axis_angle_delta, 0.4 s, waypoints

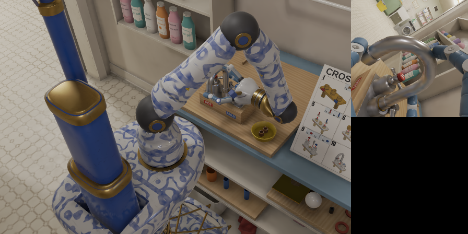R 345 -16 936, 5 100 3, 88 -6 47, 106, tips 0 -71 147, 40 21 147, -55 38 147. Base. Camera -485 -652 1799, 49 52 -70, 65 -76 -10

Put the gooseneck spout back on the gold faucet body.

position: -0.1 0.0 0.5; rotation: -0.34 -0.92 -0.19 1.5; gripper: 9.1; thumb: 0.0 2.1 0.1; index: -2.1 -1.0 -0.5; middle: 2.3 -1.8 0.1
base: 0.0 0.0 0.0
